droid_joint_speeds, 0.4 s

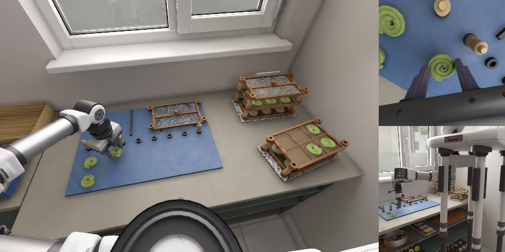R joints -82 99 105 111 86 72 96, 647 217 817, 0 -1 -100, 83 -55 1, 46. Torso joints 615. Base. Head -10 50. Camera 245 -13 1402, 63 -11 -77, -18 -98 0

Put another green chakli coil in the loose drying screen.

[0.23, 0.10, -0.11, 0.38, -0.02, 0.03, -0.61, 0.60, 0.000, 0.000, 0.000, 0.000, 0.00, 0.00]
